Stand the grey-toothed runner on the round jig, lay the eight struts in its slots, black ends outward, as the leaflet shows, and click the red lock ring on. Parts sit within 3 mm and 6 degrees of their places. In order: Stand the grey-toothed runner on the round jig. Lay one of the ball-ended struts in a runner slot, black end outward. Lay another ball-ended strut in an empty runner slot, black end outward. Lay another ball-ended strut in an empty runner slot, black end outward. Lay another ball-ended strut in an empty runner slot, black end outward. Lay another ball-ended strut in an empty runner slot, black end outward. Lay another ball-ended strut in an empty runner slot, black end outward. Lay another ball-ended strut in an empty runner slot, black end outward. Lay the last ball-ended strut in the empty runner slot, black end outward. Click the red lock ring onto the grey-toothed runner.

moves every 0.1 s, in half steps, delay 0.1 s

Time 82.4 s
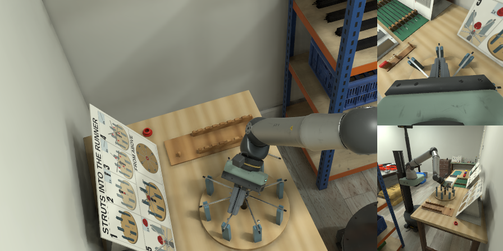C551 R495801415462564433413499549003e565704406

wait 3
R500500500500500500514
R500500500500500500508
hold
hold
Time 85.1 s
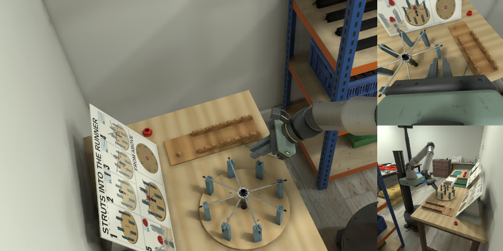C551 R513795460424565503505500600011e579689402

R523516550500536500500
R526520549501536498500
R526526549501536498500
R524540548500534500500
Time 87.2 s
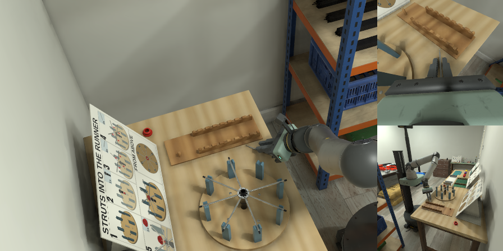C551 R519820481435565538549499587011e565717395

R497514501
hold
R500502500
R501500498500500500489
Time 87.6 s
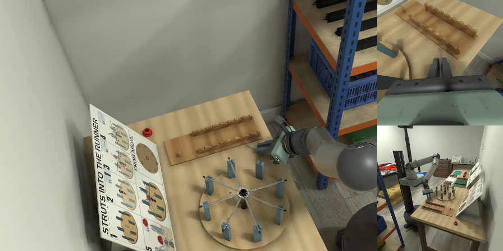C551 R518822481435565538549499587011e563720395

hold
hold
hold
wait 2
R500474500
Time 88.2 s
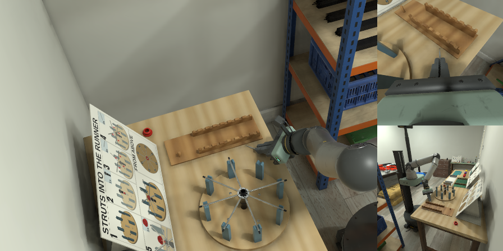C551 R518822481435565538549499587003e563720395

R500444500
R499420493500492500500
R493412484500482500500
R492426477498474499500
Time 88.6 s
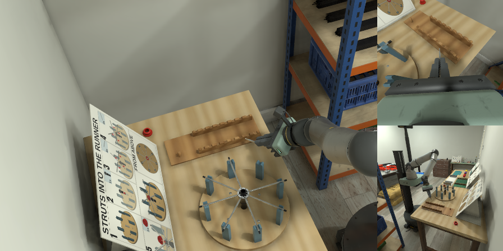C551 R518809480433565535545499589003e568709396

R490446472498468499500
R488462470500464500500
R489472468500464500500
R489482468499464502500
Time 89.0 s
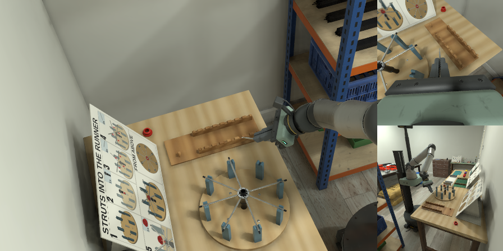C551 R516797473427566517522499598003e574694402

R490486470499464502500
R490492470500464500500
R491494468498464499500
R492496467498464499500
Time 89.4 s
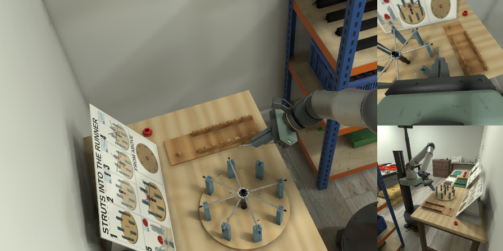C551 R514795466425566497495499600003e574691407

R493498469500464500500
R493500469500464500500
R493502469498464499500
R494502467498464499500
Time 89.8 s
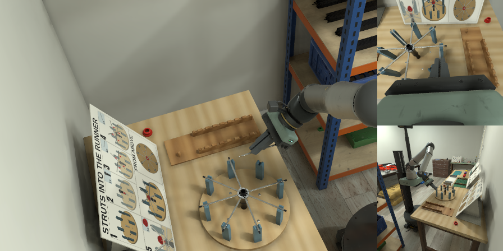C551 R512794459429566476468500595003e571691412

R495502470500464500500
R495502470500464500500
R495502470500464500500
R495502470500464500500
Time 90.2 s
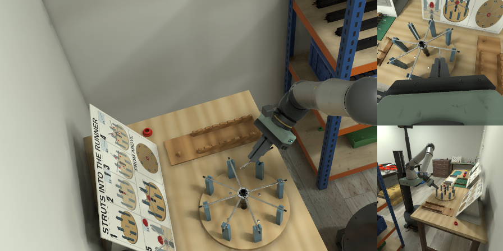C551 R511795452438566457443500582003e568693416

R497502471498464499500
R497502471498466499500
R497504471500466500500
R497504475499470502500
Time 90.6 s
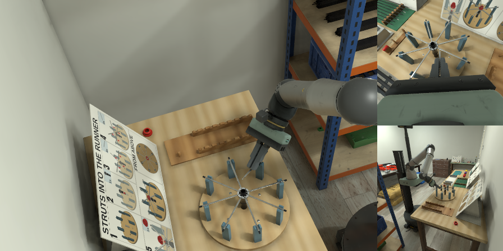C551 R510795446452566442423500564003e565696418

R497504481499476502500
R499504487500484500500
R500504494500492500500e493512495
R501502498500496500500
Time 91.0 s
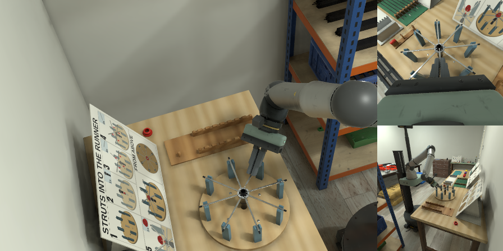C551 R510796442462565435414500550003e563698419

hold
hold
hold
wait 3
R497512497
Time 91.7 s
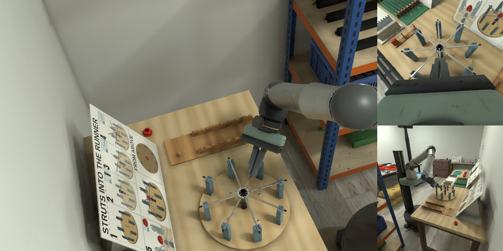C551 R510797442463566434413500549003e562699418

R498522495
R499520497
R500512500
hold
